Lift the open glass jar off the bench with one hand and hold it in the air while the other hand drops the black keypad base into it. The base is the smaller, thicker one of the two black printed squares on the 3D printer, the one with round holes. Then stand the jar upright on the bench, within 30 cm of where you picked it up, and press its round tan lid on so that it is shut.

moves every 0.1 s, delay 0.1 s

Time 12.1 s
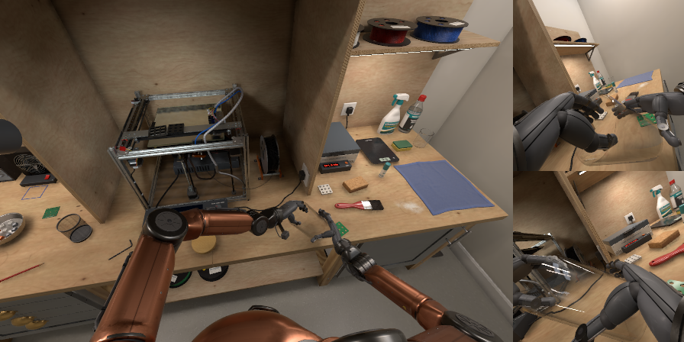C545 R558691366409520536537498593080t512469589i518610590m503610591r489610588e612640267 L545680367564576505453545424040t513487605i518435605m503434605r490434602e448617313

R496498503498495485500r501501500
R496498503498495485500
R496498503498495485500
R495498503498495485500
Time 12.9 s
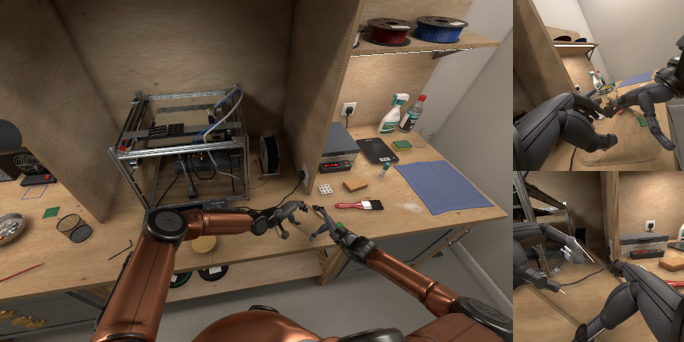C545 R555692368421557523521489597080t512469589i518610590m503610591r490611588e615632272 L545680367564576505453545424040t513487605i518435605m503434605r490434602e448617313

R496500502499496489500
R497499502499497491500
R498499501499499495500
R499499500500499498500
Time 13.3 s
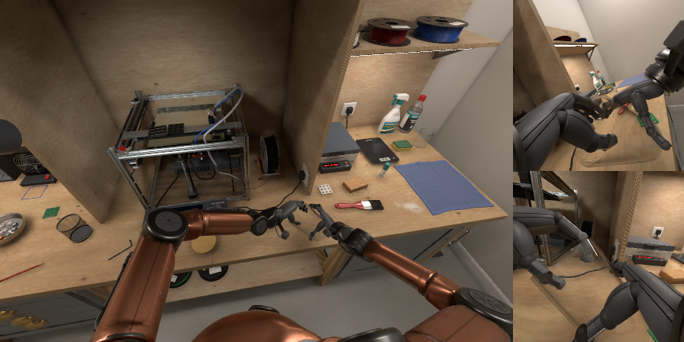C545 R554692368431571518514488598080t512469589i518610590m503610591r490611588e615629275 L545680367564576505453545424040t513487605i518435605m503434605r490434602e448617313

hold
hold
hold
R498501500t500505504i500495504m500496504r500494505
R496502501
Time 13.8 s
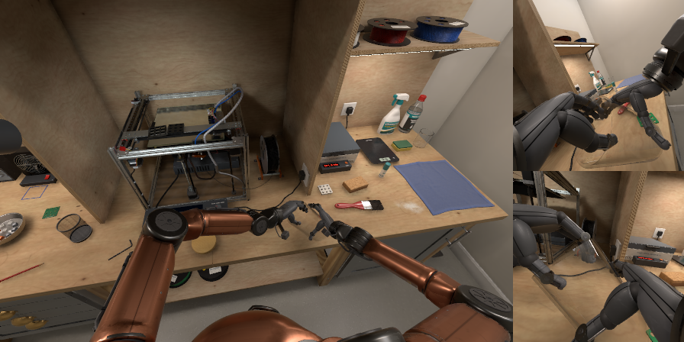C545 R554692368432572517512488599080t513469589i518610590m503610591r490611588e615628276 L545680367564576505453545424040t513487605i518435605m503434605r490434602e448617313

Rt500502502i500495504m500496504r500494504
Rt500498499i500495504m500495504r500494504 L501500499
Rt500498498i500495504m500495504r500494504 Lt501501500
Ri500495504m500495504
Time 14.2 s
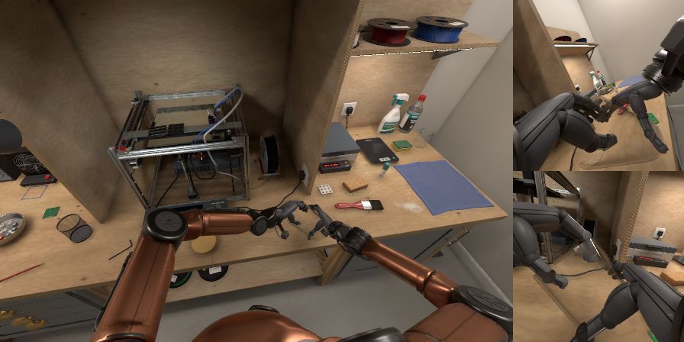C545 R553692369433572517512488599080t512471591i518604595m503605596r490604593e615629276 L545680367565576505453545424039t512486605i518435605m503435605r490434602e448617313

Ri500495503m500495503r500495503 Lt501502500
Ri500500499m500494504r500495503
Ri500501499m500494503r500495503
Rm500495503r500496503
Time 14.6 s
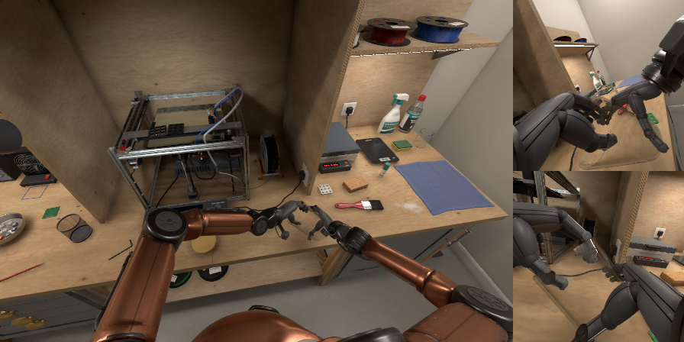C545 R553692369432572517512488599080t513469589i517600597m503599600r490597598e615629276 L545680367565576505453545424039t512486605i518435605m503435605r490434602e448617313

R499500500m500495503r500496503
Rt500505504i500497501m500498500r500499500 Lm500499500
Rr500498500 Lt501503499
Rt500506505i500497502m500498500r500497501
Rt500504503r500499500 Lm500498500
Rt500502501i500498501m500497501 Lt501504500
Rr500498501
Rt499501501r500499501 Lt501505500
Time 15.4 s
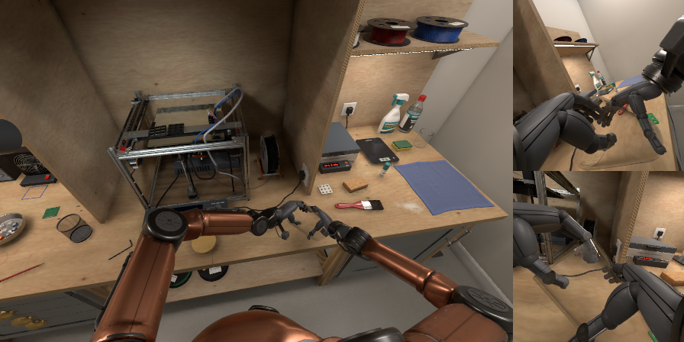C545 R553692369433572517513488598080t513471591i517598598m503595602r490595600e615629276 L545680367565576505453545424040t513487605i518435605m503435606r490434602e448617313

Rt499502501 Lt501505501
Rr500497501 Lt501506501m500496501
hold
hold
Lm500497500
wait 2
R499500500500500501500 L500498500t500495500i500505500m500505500r500505500
R498498500499500503500t500501501 L500496500
R496496500499499505500 L499490500t500494500i500505500m500505500r500505500
R496494500500498508500i500499501m500496501 L497484501t500493498i500504499m500502499r500503500
R495492500500498510500t500502501i500498501 L495478501t501481495i500510498m500506498r500502500
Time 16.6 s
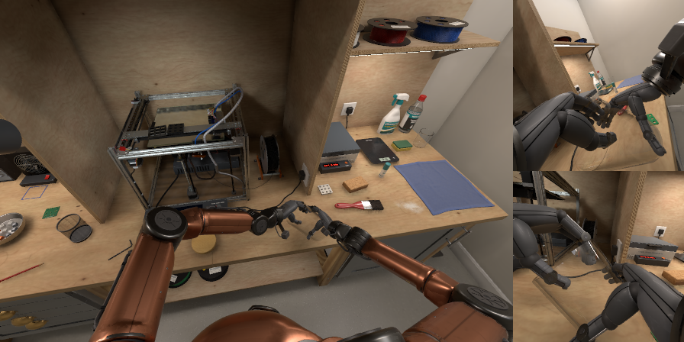C545 R552691369430569516513489599080t512471592i517598598m503595602r489595600e615628277 L545678367564576505453545424031t513483605i518440605m503440606r490438602e447614313

R494492500499498511500t500503502i500498501 L494474500t502477493i500511497m500507498
R494493500499497512500t500504503i500497501m501496501 L493472500t501493500i500500502m500497501r500493501
R494495500499497512500t500504503i500497501 L492472501t499525505i500480504m500480503r500482502
R494498500499498511500t501508505i500497501 L489472501500498501500t499541505i500466502m500473503r500479501
